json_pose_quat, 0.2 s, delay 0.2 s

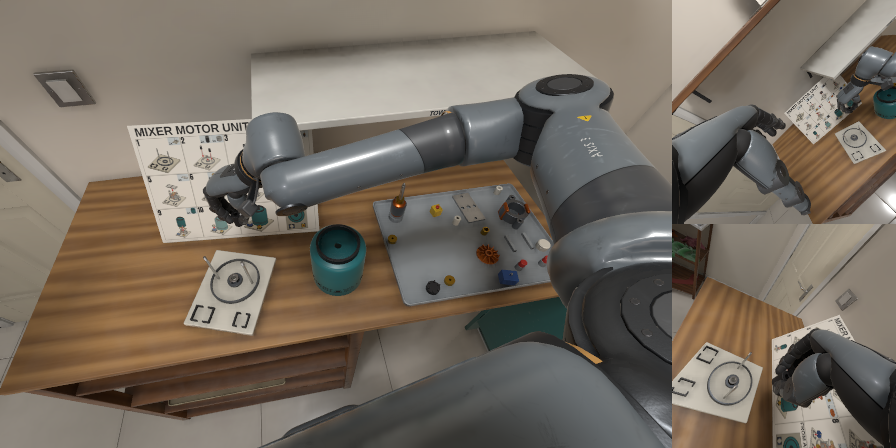R 523 34 1125, 2 2 -100, 64 77 2, 8, tips 17 36 123, 25 60 124, 6 60 125, -14 42 57. L 390 328 1487, 0 1 -100, -94 34 0, 96, tips 17 13 122, 29 -106 123, 6 -107 125, -18 -107 121. Base. Head -20 54. Camera 119 -25 1590, 56 -20 -80, -34 -94 0
{"right": {"position": [0.523, 0.034, 1.125], "rotation": [0.005, 0.339, 0.941, 0.011], "gripper": 0.008, "thumb": [0.017, 0.036, 0.123], "index": [0.025, 0.060, 0.124], "middle": [0.006, 0.060, 0.125], "ring": [-0.014, 0.042, 0.057]}, "left": {"position": [0.390, 0.328, 1.487], "rotation": [0.003, -0.572, 0.820, 0.003], "gripper": 0.096, "thumb": [0.017, 0.013, 0.122], "index": [0.029, -0.106, 0.123], "middle": [0.006, -0.107, 0.125], "ring": [-0.018, -0.107, 0.121]}, "base": [0.000, 0.000, 0.000], "head": [-0.343, 0.935]}

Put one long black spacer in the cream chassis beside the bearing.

{"right": {"position": [0.528, 0.117, 1.083], "rotation": [0.003, 0.233, 0.972, 0.017], "gripper": 0.000, "thumb": [0.019, 0.055, 0.115], "index": [0.024, 0.050, 0.120], "middle": [0.006, 0.049, 0.120], "ring": [-0.013, 0.042, 0.056]}}
